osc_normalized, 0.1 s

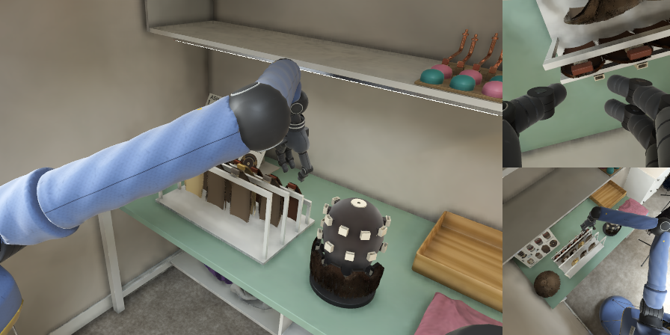R 677 -831 231, 23 -9 -97, 76 64 12, 44, tips 0 -34 177, 15 33 178, -15 33 178. Base. Camera -482 -799 850, 88 9 -47, 12 -99 5

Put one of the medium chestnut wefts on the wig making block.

[-0.005, -0.001, -0.048, 0.000, 0.000, 0.000, 0.43, 0.000, 0.009, 0.000, 0.000, -0.009, 0.001, 0.000, 0.000, 0.000, 0.000, 0.000, 0.000]
